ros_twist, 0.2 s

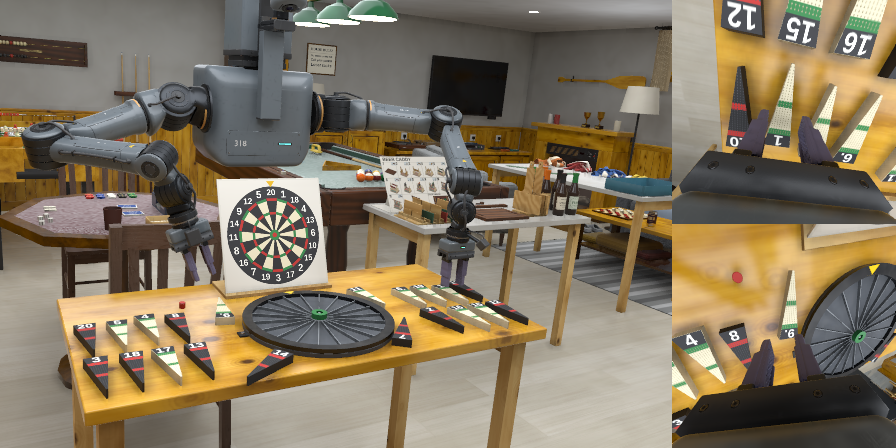R 344 -246 118, 13 32 -94, -3 95 32, 31. L 419 459 53, 0 0 -100, 1 -100 0, 43. Base. Camera 1705 -655 586, -85 48 -23, 47 88 7

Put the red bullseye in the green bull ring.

right_twist: {linear: {x: -0.184, y: -0.032, z: -0.183}, angular: {x: -0.85, y: 0.11, z: 1.17}}
right_gripper: {position: 0.031}
left_twist: {linear: {x: 0.000, y: 0.000, z: 0.000}, angular: {x: 0.00, y: 0.00, z: 0.00}}
left_gripper: {position: 0.043}
cmd_vel: {linear: {x: 0.000, y: 0.000}, angular: {z: 0.00}}
